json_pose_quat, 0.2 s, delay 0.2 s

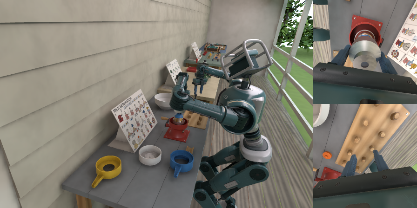R 331 -401 922, -1 0 -100, -71 -70 0, 46. L 395 0 941, 0 0 -100, 100 1 0, 75. Base. Camera 154 1232 1497, 29 -87 -40, -94 -33 4
{"right": {"position": [0.331, -0.401, 0.922], "rotation": [0.001, -0.922, 0.387, 0.004], "gripper": 0.046}, "left": {"position": [0.395, 0.000, 0.941], "rotation": [0.003, 0.705, 0.709, 0.000], "gripper": 0.075}, "base": [0.000, 0.000, 0.000]}

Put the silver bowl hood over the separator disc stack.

{"left": {"position": [0.396, 0.000, 0.881], "rotation": [0.004, 0.705, 0.709, -0.001], "gripper": 0.064}}
